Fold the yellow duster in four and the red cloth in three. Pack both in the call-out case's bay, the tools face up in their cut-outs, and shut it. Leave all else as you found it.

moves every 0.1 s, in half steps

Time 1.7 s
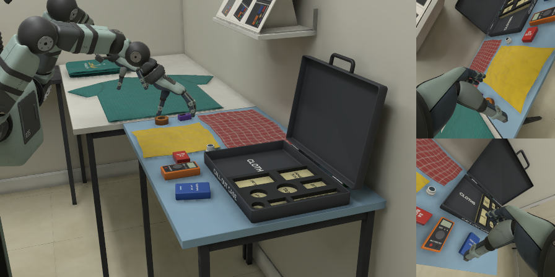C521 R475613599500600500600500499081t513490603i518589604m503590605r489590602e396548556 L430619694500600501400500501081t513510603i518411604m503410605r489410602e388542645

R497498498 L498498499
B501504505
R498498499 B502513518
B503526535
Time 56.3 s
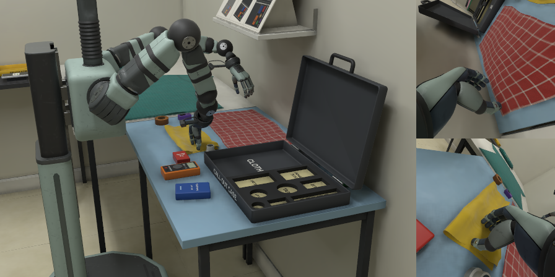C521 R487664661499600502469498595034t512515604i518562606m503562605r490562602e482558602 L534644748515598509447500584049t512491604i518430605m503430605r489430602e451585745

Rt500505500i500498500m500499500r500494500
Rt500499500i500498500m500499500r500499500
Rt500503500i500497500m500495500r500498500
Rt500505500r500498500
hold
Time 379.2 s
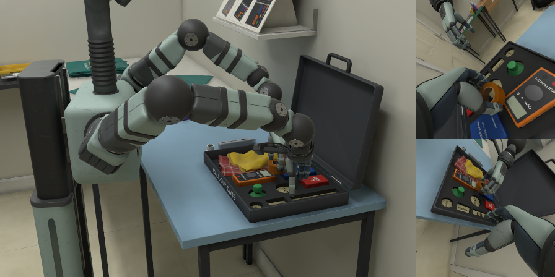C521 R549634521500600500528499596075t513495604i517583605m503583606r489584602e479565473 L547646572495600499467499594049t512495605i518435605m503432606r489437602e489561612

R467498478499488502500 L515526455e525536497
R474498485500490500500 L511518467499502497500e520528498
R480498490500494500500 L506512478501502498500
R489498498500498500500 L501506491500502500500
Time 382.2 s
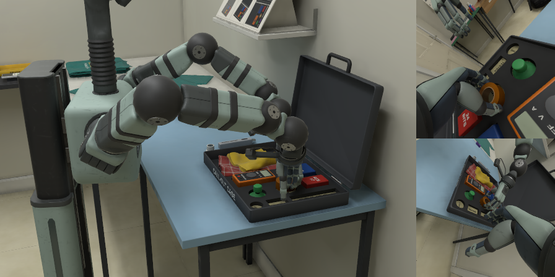C521 R543634516500600500520500598075t513495604i517583605m503583606r489584602e475564471 L550654564495600499471499596049t512495604i518435605m503433605r489438602e494569611

L496506502
L496508502
hold
L498510503
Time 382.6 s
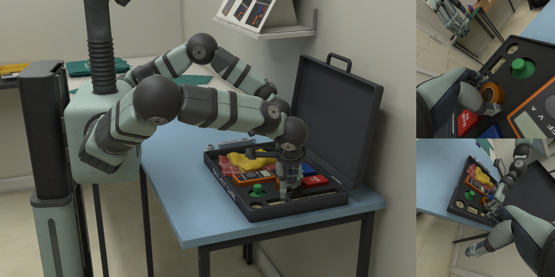C521 R543634516500600500520500598075t513495604i517583605m503583606r489584602e475564471 L550655564495600499471499596049t512495604i517435605m503433605r489438602e494569611

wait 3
L496504502
hold
L497500501
L497498501
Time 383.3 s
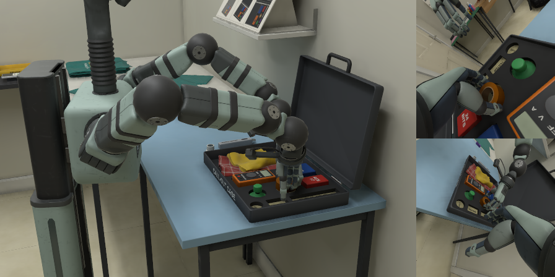C521 R543634516500600500520500598075t513495604i517583605m503583606r489584602e475564471 L550655563495600500471499596049t512495604i517435605m503433605r489438602e494570610

L497498498500500500500
L498500496
L498500496
hold
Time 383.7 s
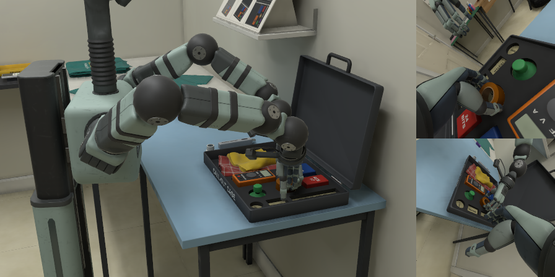C521 R543634516500600500520500598075t513495604i517583605m503583606r489584602e475564471 L550655563495600500471499596049t512495605i517435605m503433605r489437602e494570610

L498498499
hold
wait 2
L498498503
hold
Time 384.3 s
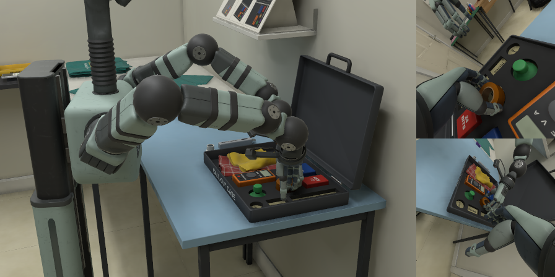C521 R543634516500600500520500598075t513495604i517583605m503583606r489584602e475564471 L550655562495600500471499596049t512495605i517435605m503433605r489437602e494570610

L497502505
L498504503
L498504503
L499502502
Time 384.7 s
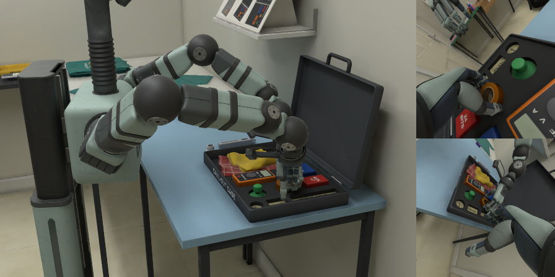C521 R543634516500600500520500598075t513495604i517583605m503583606r489584602e475564471 L550656563495600500471499596049t512495605i517435605m503433605r489437602e495570610

L497502501
hold
hold
hold
L498500503t500491500i500504500m500502500r500502499
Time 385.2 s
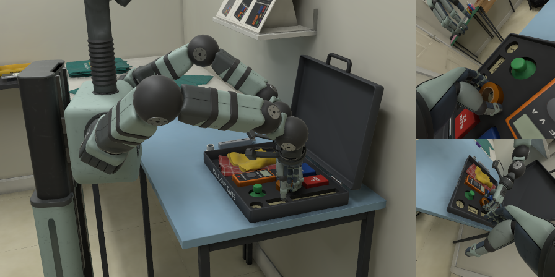C521 R543634516500600500520500598075t513495604i517583605m503583606r489584602e475564471 L550656563495600500471499596049t512495605i517435605m503433605r489437602e495571610

Lt499500500i500501500m500501500r500501500
Lt500501500i500499500m500499500r500499500
hold
Lt501500500i500499500m500498500r500498500
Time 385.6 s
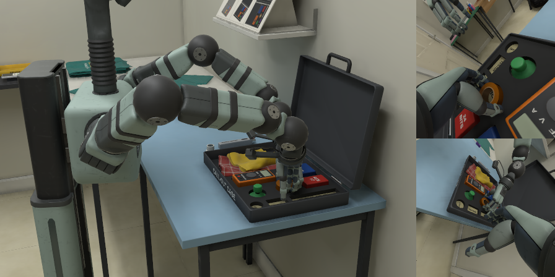C521 R543634516500600500520500598075t513495604i517583605m503583606r489584602e475564471 L550657563495600500471499596052t513497604i518434605m503432605r489436602e495571610

Lt500501500i500499500m500498500r500498500
L497498501t500504500i500494500m500494500r500495500
Lt500504500i500490500m500491500r500491500
Lt500502500r501489500
